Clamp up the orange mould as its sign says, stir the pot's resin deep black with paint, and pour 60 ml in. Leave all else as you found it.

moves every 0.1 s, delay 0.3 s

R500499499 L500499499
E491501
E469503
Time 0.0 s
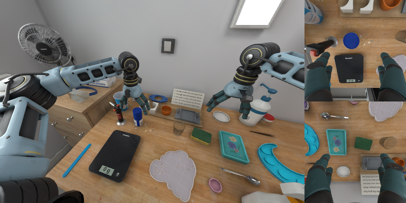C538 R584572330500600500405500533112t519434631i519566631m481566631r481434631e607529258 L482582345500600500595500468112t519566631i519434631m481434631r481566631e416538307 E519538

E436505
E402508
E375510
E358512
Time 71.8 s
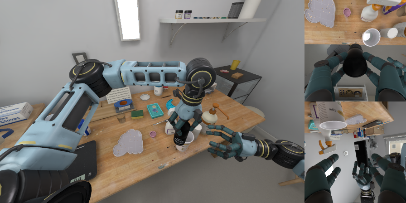C539 R564594306406510531468489406075t518454631i519545631m481545631r481455631e627568215 L535580311500600500592500538032t519523630i519476631m481475631r481525631e459533319 E523539

hold
hold
hold
hold
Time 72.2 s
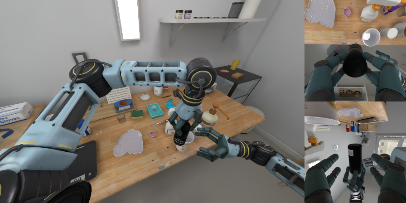C539 R555598306402499522478500402075t518454631i519545631m481545631r481455631e624576222 L535580310500600500592500538032t519523630i519476631m481475631r481525631e459533319 E523539

hold
R498499499
R497499500
hold
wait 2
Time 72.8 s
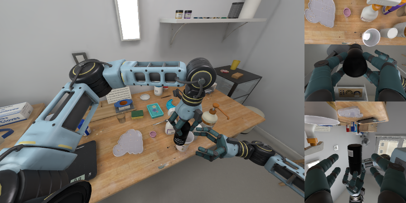C539 R554598306402500522478500402075t518454631i519545631m481545631r481455631e624575222 L535580311500600500592500538032t519523630i519476631m481475631r481525631e459533319 E523539

hold
R493499501t500503500i500496500m500496500r500504500
R486499502t500512500i500481499m500481499r500519499
R474499505t500505500i500492500m500492500r500508500
R465499507t500499500i500502500m500502500r500498500e494504516
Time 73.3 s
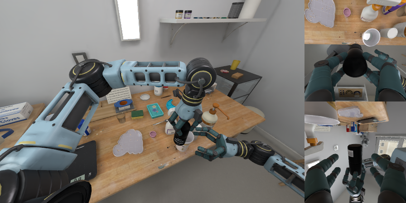C539 R554598306402500522478500402075t518454631i519545631m481545631r481455631e624576222 L535580311500600500592500538032t519523630i519476631m481475631r481525631e459533319 E523539

R461499508i500509500r500491500 Lt499476491i501538481m501538481r501463481
R462499507 Li501538481m501538481r501463481
R471500505 Li501537481m501538481r501463481
R481500503 Li501537481m501538481r501463481
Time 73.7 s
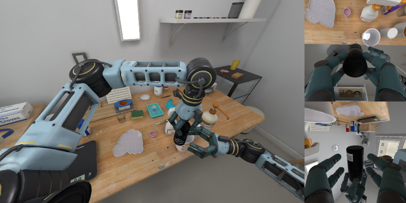C539 R545598308402500522478500402062t518459631i519538631m481538631r481462631e623577225 L535580311500600500592500538032t519523630i519476631m481475631r481525631e459533319 E523539

R491500501 Li501538481m501538481r501463481
Li501538481m501538481r501463481
Li501538481m501538481r501463481
R499499499 Li501538480m501538481r501463481
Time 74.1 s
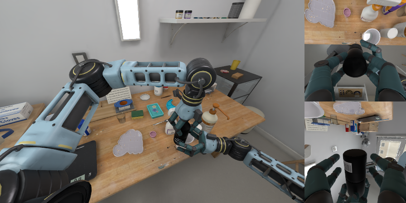C539 R536598310402500522478500402070t518457631i519543631m481542631r481457631e620579230 L535580311500600500592500538032t519523630i519476631m481475631r481525631e459533319 E523539

Li502538480m502538481r502463481
Rt500504500i500495500m500496500r500505500 Li502537480m502538481r502463481
Li502537481m502538481r502463481
Rt500504500m500496500 Li502537481m502538481r502463481
Rt500505500i500495500m500496500r500505500 Li502537481m502538481r502463481
Rt500505500i500495500m500495500r500505500 Li502537481m502538481r502463481
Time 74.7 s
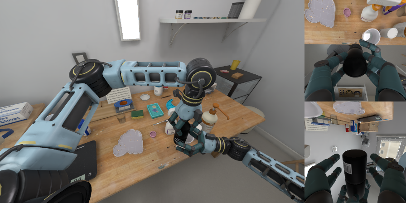C539 R535598310402500522478500402066t518459631i519541631m481541631r481459631e620579231 L535580311500600500592500538032t519524630i519476631m481475631r481525631e459533319 E523539

Rt500505500i500495500r500505500 Li502537481m502538481r502463481
Rt500505500i500495500m500495500r500505500 Li502537481m502538481r502463481
Rt500505500i500495500m500495500r500505500 Li502537481m502538481r502463481
Rt500505500i500495500m500495500r500505500 Li502537481m502538481r502463481
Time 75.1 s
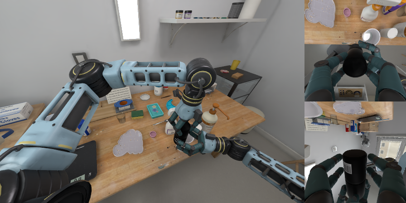C539 R535598310402500522478500402055t518464631i519536631m481536631r481464631e620579231 L535580311500600500592500538032t519524630i519476631m481475631r481525631e459533319 E523539

Rt500501500i500499500m500499500r500501500 Li502537481m502538481r502463481
Rt500509498i500486497m500486497r500514497 Lt499477491i502537481m502538481r502463481
Rt500518495i500472492m500472492r500527492 Li502537481m502538481r502463481
Rt500525492i500463486m500463486r500537486 Li502537481m502538481r502463481
Li502537481m502538481r502463481
Li502537481m502538481r502463481
Li502537481m502538481r502463481
Rt500522493i500465486 Li502537481m502538481r502463481
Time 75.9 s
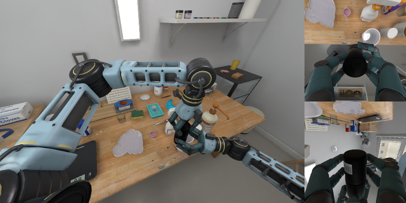C539 R535598310402500522478500402043t519471630i519530631m481530631r481471631e620579231 L535580310500600500592500538032t519524630i519476631m481475631r481525631e459533319 E523539

Li502537481m502538481r502463481
Li502537481m502538481r502463481
L499498499i502537481m502538481r502463481
L499496499i502537481m502538481r502463481
L499494499i502537481m502538481r502463481
L499492500i502537481m502538481r502463481
L499490500i502537480m502538481r502463481
L499488499501500500500i502537480m502538481r502463481
L499488499i502537480m502538481r502463481
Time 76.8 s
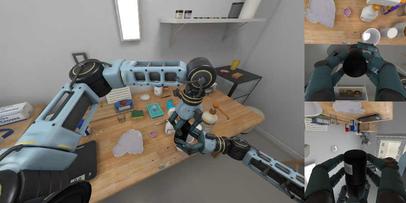C539 R535597310402500522478500402043t518471630i519530631m481530631r481471631e620579231 L535579310500600500592500538032t519524630i519476631m481475631r481525631e459533319 E523539

L499488498i502537481m502538481r502463481
L499483499i502537481m502538481r502463481
L499477499i502537481m502538481r502463481
L499474499i502537481m502538481r502463481
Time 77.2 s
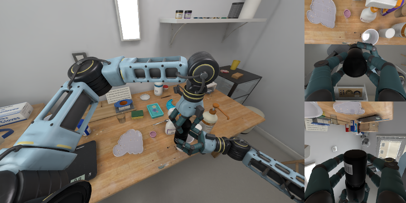C539 R535598310402500522478500402043t518471630i519530631m481530631r481471631e620579231 L535576311500600500592500538032t519524630i519476631m481475631r481525631e459531319 E523539

L499475499i502537481m502538481r502463481
L499480499i502537481m502538481r502463481
L499487499i502537481m502538481r502463481
L499493499i502537481m502538481r502463481
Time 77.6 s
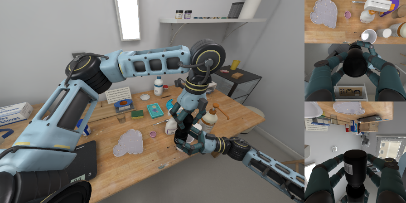C539 R535598310402500522478500402043t518471630i519530631m481530631r481471631e620579231 L535568310500600500592500538032t519524630i519476631m481475631r481525631e460529318 E523539

Li502537481m502538481r502463481
Li502537481m502538481r502463481
Li502537481m502538481r502463481
Li502537481m502538481r502463481
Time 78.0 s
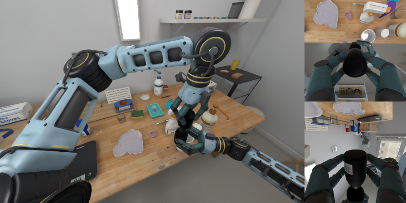C539 R535598310402500522478500402043t518471630i519530631m481530631r481471631e620579231 L535564311500600500592500538032t519524630i519476631m481475631r481525631e460526317 E523539

Rt500519495i500469489m500469489r500530489 Li502537481m502538481r502463481
Rt500514496i500475492m500475492r500524492 Li502537481m502538481r503463481
R499499499499500500500t500511498i500480495m500480495r500519495 Li503537481m503538481r503463481
R500499500493500502500t500509499i500483496m500483496r500515496 Li503537481m503538481r503463481
R502499501485500504500t500507499i500486497m500486497r500513497 Li503537481m503538481r503463481
R504498502472500507500t500507499i500488497m500488497r500512497 Li503537481m503538481r503463481
R506498503460500509500t500506499i500490498m500490498r500511498 Li503537481m503538481r503463481
R508497504453500510500i500490498m500491498r500510498 Li503537481m503538481r503463481
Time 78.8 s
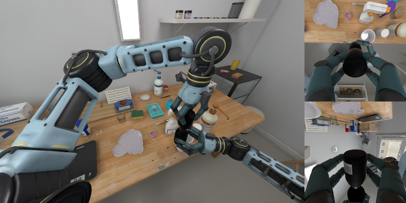C539 R536598310402500522478495403044t518469631i519530631m481530631r481470631e620579231 L535564311500600500592500538032t519524630i519476631m481475631r481525631e461526317 E523539

R508497505450500511500t500505499i500491498r500509498 Li503537481m503538481r503463481
R508497505449500511500m500491498 Li503537481m503538481r503463481
R508498504449500512500t500505500r500509499e501484510 Li503537481m503538481r503463481
R508499504450500511500i500492499m500492499r500509499 Li503537481m503538481r503463481
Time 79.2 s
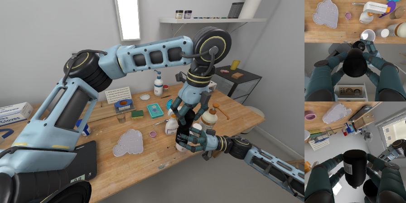C539 R538597312402500522481450416046t518469631i519531631m481531631r481469631e621576232 L535564311500600500592500538032t519524630i519476631m481475631r481525631e461526317 E523539

R508500505452500511500 Li503537481m503538481r503463481
R507500505453500511500 Li503537481m503538481r503463481
R507501505454500511500m500493499 Li503537481m503538481r503462481
R506502505455500510500r500509499 Li503537481m503538481r503462481
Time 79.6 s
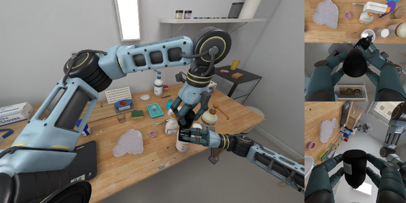C539 R541597314402500522491409460046t518468631i519531631m481531631r481468631e622571234 L535564311500600500592500538032t519524630i519476631m481475631r481525631e461526317 E523539

R506503505456500510500t500505499 Li503537481m503538481r503463481
R505503505457500510500 Li503537481m503538481r503463481
R506503505458500509500 Lt499477492i503537481m503538481r503462481
R506504504458500509500 Li503537481m503538481r503462481
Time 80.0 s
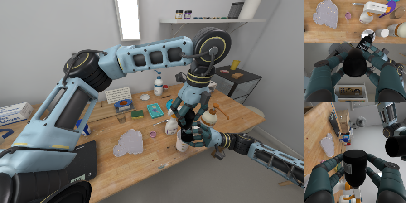C539 R544598316402500522503401514046t518468631i519531631m481531631r481469631e621567237 L535564311500600500592500538032t519524630i519476631m481475631r481525631e460526317 E523539

R506504505458500509500e496490511 Li503537481m503538481r503462481
R505504504459500509500 Li503537480m503538480r503462480
R505503505461500509500 Li503537480m503538480r503462480
R504503504468500508500 Li503537480m503538480r503462480
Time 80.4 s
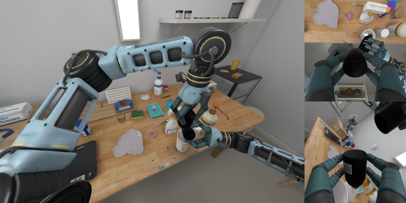C539 R546599318402500522513422561046t518468631i519531631m481531631r481469631e621565240 L535564311500600500592500538032t519524630i519476631m481475631r481525631e460526317 E523539

R503502503476500505500 Li503537481m503538481r503462481
R501501501486500503500 Li503537481m503538481r503462481
Li503537481m503538481r503462481
Li503537481m503538481r503462481
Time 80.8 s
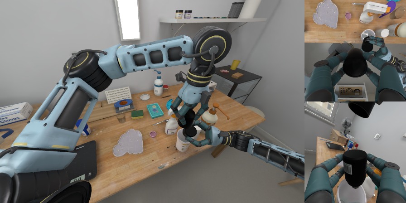C539 R548600319402500521520458588046t518468631i519531631m481531631r481469631e619562243 L535564310500600500592500538032t519524630i519476631m481475630r481525631e461526317 E523539

Li503537481m503538481r503462481
Li503537481m503538481r503462481
Li503537481m503538481r503462481
Li503537481m503538481r503462481
Rt500507499i500490498m500490498r500511498 Li503537481m503538481r503462481
Rt500512498i500482496m500482496r500519495 Li503537481m503538481r503462481
Rt500516496i500475493m500476493r500525492 Li503537481m503538481r503462481
Rt500516496m500475493r500525492 Li503537481m503538481r503462481
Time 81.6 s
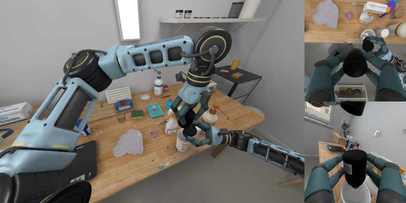C539 R549601320402500521520466592046t518468631i519531631m481531631r481469631e619561244 L535564310500600500592500538032t519524630i519476631m481475630r481525631e461526317 E523539

Li503537481m503538481r503462481
Ri500475492 Li503537481m503538481r503462481
Li503537481m503538481r503462481
Li503537481m503538481r503462481
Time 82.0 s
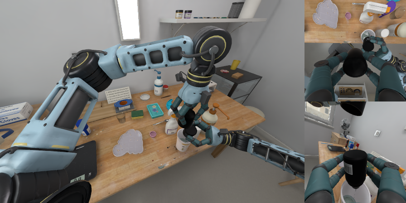C539 R549601320402500521520466592044t518470631i519530631m481531631r481471630e619561244 L535564310500600500592500538032t519524630i519476631m481475630r481525631e461526317 E523539

Li503537481m503538481r503462481
Li503537481m503538481r503462481
Li503537481m503538481r503462481
Li503537481m503538481r503462481
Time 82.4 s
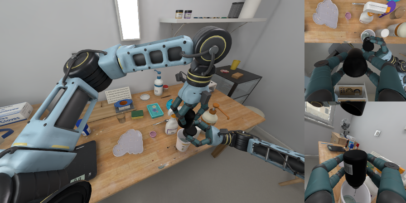C539 R549601320402500521520466592044t518470630i519530631m481531631r481471630e619561244 L535564310500600500592500538032t519524630i519476631m481475630r481525631e461526317 E523539

Li503537481m503538481r503462481
Li503537481m503538481r503462481
Rt500511498i500480495m500480495r500519495 Li503537481m503538481r503462481
Rt500509498i500483496m500484496r500515496 Li503537480m503538480r503462480
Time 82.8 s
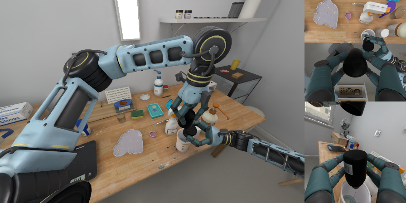C539 R549601320402500521520466592044t518470630i519530631m481531631r481471630e619561244 L535564310500600500592500538032t519524630i519476631m481475630r481525631e461526317 E523539

Rt500507499i500486497m500486497r500513497 Li504537480m504538480r504462480
Rt500506499i500488497m500488498r500511498 Li504537481m504538481r504462481
R499499499502500499500t500506499i500489497m500490498r500510498 Li504537481m504538481r504462481
R498498498508500498500t500505499i500490498m500491498 Li504537481m504538481r504462481
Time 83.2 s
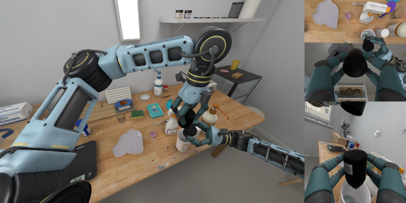C539 R549601320402500521520466592044t518470631i519530631m481531631r481470630e619561244 L535564310500600500592500538032t519524630i519476631m481475630r481525631e461526317 E523539

R497497497516500496500i500491498r500509498 Li504537480m504538480r504462480
R494496495528500494500t500505500m500492499r500509499 Li504537480m504538480r504462480
R493495494537500492500i500492499 Li504537481m504538481r504462481
R492494493543500490500r500509499 Li504537481m504538481r504462481
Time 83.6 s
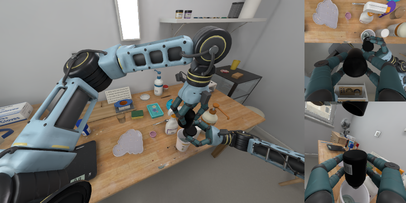C539 R549601320402500521520461590046t518469631i519531631m481531631r481469631e619561244 L535564310500600500592500538032t519524630i519476631m481475630r481525631e461526317 E523539

R492494493545500490500 Li504537481m504538481r504462481
R492494493545500490500t500505499r500508499e503504492 Li504537480m504538480r504462480
R492494493545500490500m500493499e502505494 Li504537480m504538480r504462480
R492494493544500490500 Li504537480m504538480r504462480
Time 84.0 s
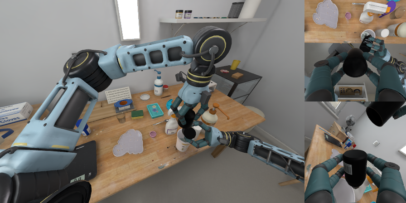C539 R546599318402500522514425564046t518469631i519531631m481531631r481469631e620564241 L535564310500600500592500538032t519524630i519476631m481475630r481525631e461526317 E523539

R492495493544500490500 Li504537481m504538481r504462481
R492496494543500490500 Lt498477492i504537481m504538481r504462481
R492497494543500490500 Li504537480m504538480r504462480
R492498494542500490500 Li504537480m504538480r504462480
